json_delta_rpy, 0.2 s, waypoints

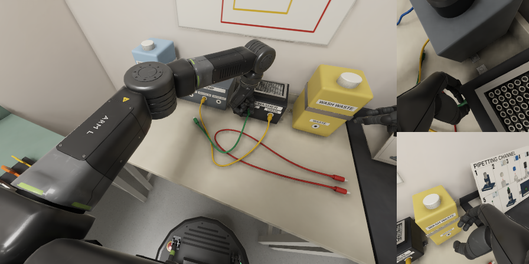R 457 -343 200, 53 38 -76, 51 -86 -7, 28, tips 15 25 125, 24 68 125, 6 69 125, -10 40 66, -22 39 59. L 581 -89 54, -8 -57 -82, -7 -82 57, 9, tips 14 -36 123, 24 -60 125, 5 -58 125, -10 -42 58, -21 -41 53. Base. Head 12 46. Camera 137 12 482, 58 14 -80, 20 -98 -3

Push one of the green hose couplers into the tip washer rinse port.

{"right": {"position": {"x": 23.4, "y": 56.5, "z": -17.2}, "rotation": {"roll": -4.4, "pitch": -2.9, "yaw": -0.9}, "thumb": {"thumb_x": -0.2, "thumb_y": 0.1, "thumb_z": 0.0}, "index": {"index_x": 0.3, "index_y": 0.3, "index_z": 0.1}, "middle": {"middle_x": -0.2, "middle_y": -0.2, "middle_z": -0.2}, "ring": {"ring_x": -0.1, "ring_y": 0.2, "ring_z": -0.7}, "little": {"little_x": 0.8, "little_y": 0.0, "little_z": -0.7}}, "left": {"position": {"x": -14.0, "y": 35.0, "z": 23.8}, "rotation": {"roll": 0.6, "pitch": -2.4, "yaw": -0.5}, "grip": 0.31, "thumb": {"thumb_x": 2.0, "thumb_y": 12.0, "thumb_z": 1.0}, "index": {"index_x": 0.0, "index_y": -10.0, "index_z": 0.0}, "middle": {"middle_x": 1.0, "middle_y": -12.0, "middle_z": 1.0}, "ring": {"ring_x": -0.1, "ring_y": 1.0, "ring_z": 7.1}, "little": {"little_x": -0.3, "little_y": 1.4, "little_z": 3.6}}, "base": {"forward": 0.2, "left": -0.1, "turn_left": 0.0}}
